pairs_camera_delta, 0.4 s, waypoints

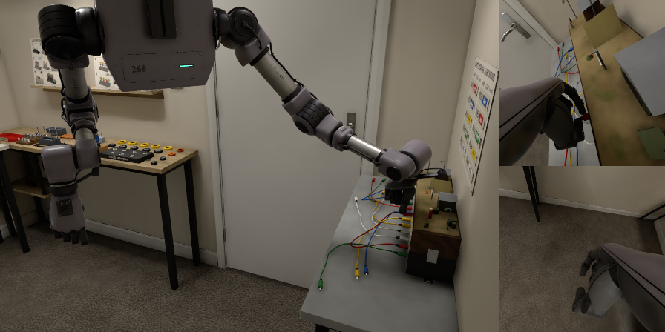R -463 189 971, -20 67 71, 37 73 -58, 10, tips 15 29 108, 22 64 110, 5 43 74, -11 40 66, -27 38 59. L 477 150 1108, -4 99 16, -18 15 -97, 0, tips 9 -39 108, 22 -56 111, 5 -45 63, -12 -43 56, -28 -40 51. Base. Camera 646, -3 -93 -35

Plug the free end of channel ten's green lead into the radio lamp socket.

R: position x=+0 y=+0 z=+0 grip=+1 thumb thumb_x=+0 thumb_y=+0 thumb_z=+0 index index_x=+0 index_y=+0 index_z=+0 middle middle_x=+0 middle_y=+0 middle_z=+0 ring ring_x=+0 ring_y=+0 ring_z=+0 little little_x=+0 little_y=+0 little_z=+0 | L: position x=-64 y=-27 z=-1 rotation rx=-0.9 ry=+13.8 rz=+3.0 grip=+7 thumb thumb_x=+5 thumb_y=+9 thumb_z=+0 index index_x=+1 index_y=-7 index_z=-2 middle middle_x=+0 middle_y=+1 middle_z=+6 ring ring_x=+0 ring_y=+3 ring_z=+7 little little_x=+0 little_y=+1 little_z=+4
